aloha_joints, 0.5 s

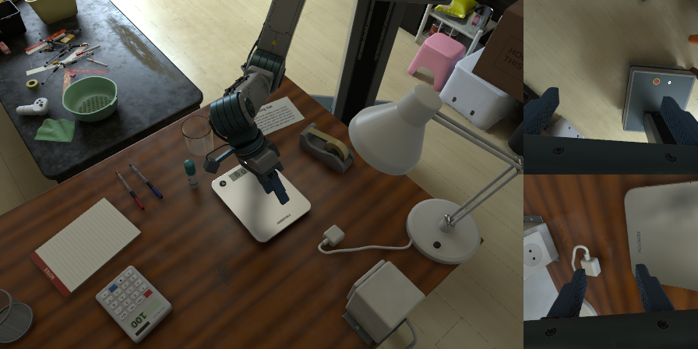R joints 45 14 75 41 -105 55, 738 -277 900, 24 45 -86, -67 -56 -48, 52. L joints -14 145 121 135 -52 22, 451 378 1079, 0 0 -100, 0 -100 0, 110. Torso joints 678. Camera 1207 -254 1641, -57 -6 -82, -12 99 0
[-0.244, 2.536, 2.111, 2.360, -0.905, 0.383, 1.00, 0.791, 0.253, 1.316, 0.709, -1.835, 0.953, 0.48, 0.678]

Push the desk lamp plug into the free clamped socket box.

[-0.242, 2.534, 2.112, 2.360, -0.905, 0.384, 1.00, 1.032, 0.013, 0.811, 0.416, -1.907, 1.032, 0.48, 0.678]
